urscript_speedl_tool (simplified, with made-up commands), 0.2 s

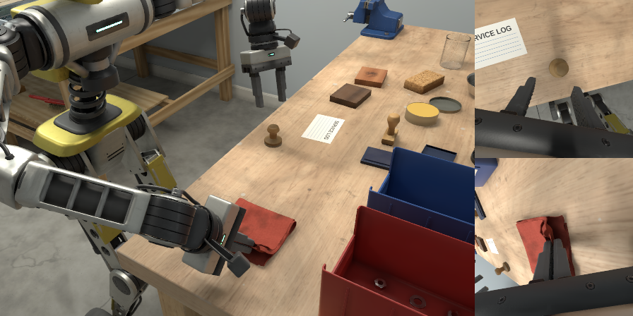R -5 541 497, 48 74 46, -41 66 -63, 3. L 65 468 892, 11 95 -29, -85 -6 -52, 55. Camera 569, -2 58 81, 100 3 0

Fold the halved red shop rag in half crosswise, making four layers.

right: speedl(in_tool([0.000, 0.007, 0.007, 0.00, 0.00, 0.00]), a=5)
right: rq_move(245)
left: speedl(in_tool([0.000, 0.000, 0.000, 0.00, 0.00, 0.00]), a=5)
left: rq_move(128)
